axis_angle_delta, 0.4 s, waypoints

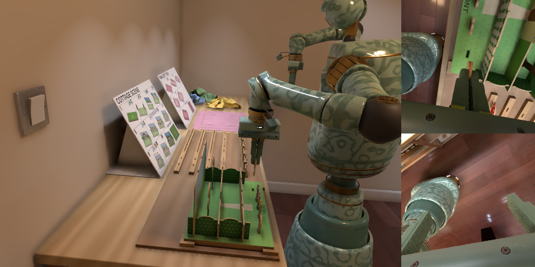R 283 -384 231, -1 0 -100, 0 -100 0, 110. L 284 429 122, 0 -1 -100, 96 29 0, 2. Base. Camera 143 1210 461, 35 -88 -32, -92 -39 3

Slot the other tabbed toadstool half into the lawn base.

right position: 0.1 0.0 0.0; rotation: -0.08 -1.00 -0.03 0.7
left position: -0.2 0.4 -3.0; rotation: 0.59 0.52 0.61 0.4; gripper: 0.0
base: 0.0 0.0 0.0
